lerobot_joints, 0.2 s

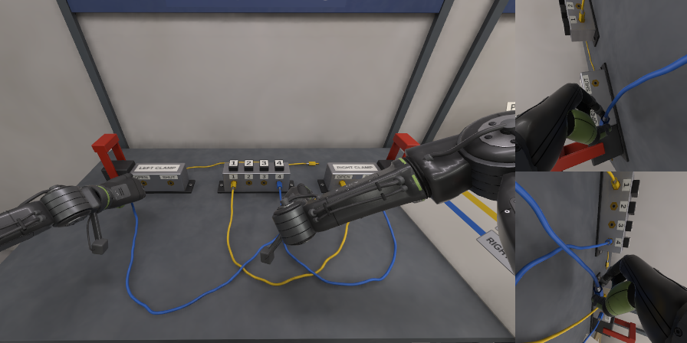R joints 106 19 -126 112 39 -84 62, 525 -143 76, 33 -69 -64, 89 46 -3, 3, tips 16 35 124, 16 60 125, 7 45 63, -10 43 56, -22 42 51. L joints 72 70 -85 103 38 -33 -11, 586 375 72, 60 47 -65, -60 80 3, 4, tips 16 -33 124, 16 -59 126, 7 -45 63, -10 -43 56, -22 -42 50. Torso joints 369. Base. Head 0 37. Camera 110 2 531, 79 0 -61, 0 -100 0
{"right_j1.pos": 106.1, "right_j2.pos": 19.2, "right_j3.pos": -126.4, "right_j4.pos": 112.1, "right_j5.pos": 38.8, "right_j6.pos": -83.7, "right_j7.pos": 61.9, "right_grip.pos": 4, "right_thumb_x.pos": 15.5, "right_thumb_y.pos": 34.5, "right_thumb_z.pos": 124.0, "right_index_x.pos": 15.8, "right_index_y.pos": 60.3, "right_index_z.pos": 125.1, "right_middle_x.pos": 6.7, "right_middle_y.pos": 45.5, "right_middle_z.pos": 63.0, "right_ring_x.pos": -10.1, "right_ring_y.pos": 42.6, "right_ring_z.pos": 55.9, "right_little_x.pos": -21.8, "right_little_y.pos": 41.8, "right_little_z.pos": 50.9, "left_j1.pos": 72.2, "left_j2.pos": 70.2, "left_j3.pos": -85.2, "left_j4.pos": 102.7, "left_j5.pos": 37.7, "left_j6.pos": -32.6, "left_j7.pos": -11.1, "left_grip.pos": 4, "left_thumb_x.pos": 15.8, "left_thumb_y.pos": -32.8, "left_thumb_z.pos": 124.4, "left_index_x.pos": 16.4, "left_index_y.pos": -58.9, "left_index_z.pos": 125.9, "left_middle_x.pos": 6.6, "left_middle_y.pos": -44.7, "left_middle_z.pos": 63.0, "left_ring_x.pos": -9.9, "left_ring_y.pos": -43.1, "left_ring_z.pos": 55.7, "left_little_x.pos": -22.0, "left_little_y.pos": -42.2, "left_little_z.pos": 50.5, "t1.pos": 368.6, "forward.pos": 0.0, "left.pos": 0.0, "turn_left.pos": 0.0, "pan.pos": -0.1, "tilt.pos": 37.3}

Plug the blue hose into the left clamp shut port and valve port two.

{"right_j1.pos": 107.4, "right_j2.pos": 19.1, "right_j3.pos": -127.2, "right_j4.pos": 111.5, "right_j5.pos": 35.0, "right_j6.pos": -75.7, "right_j7.pos": 58.1, "right_grip.pos": 0, "right_thumb_x.pos": 17.0, "right_thumb_y.pos": 53.1, "right_thumb_z.pos": 117.5, "right_index_x.pos": 18.8, "right_index_y.pos": 42.3, "right_index_z.pos": 118.6, "right_middle_x.pos": 6.7, "right_middle_y.pos": 45.5, "right_middle_z.pos": 63.0, "right_ring_x.pos": -10.1, "right_ring_y.pos": 43.5, "right_ring_z.pos": 55.9, "right_little_x.pos": -21.1, "right_little_y.pos": 40.9, "right_little_z.pos": 51.7, "left_j1.pos": 75.0, "left_j2.pos": 69.7, "left_j3.pos": -87.6, "left_j4.pos": 101.2, "left_j5.pos": 45.9, "left_j6.pos": -28.4, "left_j7.pos": -20.6, "left_grip.pos": 0, "left_thumb_x.pos": 16.8, "left_thumb_y.pos": -44.7, "left_thumb_z.pos": 121.0, "left_index_x.pos": 17.9, "left_index_y.pos": -47.7, "left_index_z.pos": 122.2, "left_middle_x.pos": 6.5, "left_middle_y.pos": -44.2, "left_middle_z.pos": 63.3, "left_ring_x.pos": -10.0, "left_ring_y.pos": -42.5, "left_ring_z.pos": 56.0, "left_little_x.pos": -21.7, "left_little_y.pos": -42.2, "left_little_z.pos": 50.4, "t1.pos": 369.5, "forward.pos": 0.0, "left.pos": 0.0, "turn_left.pos": 0.0, "pan.pos": -0.1, "tilt.pos": 37.3}
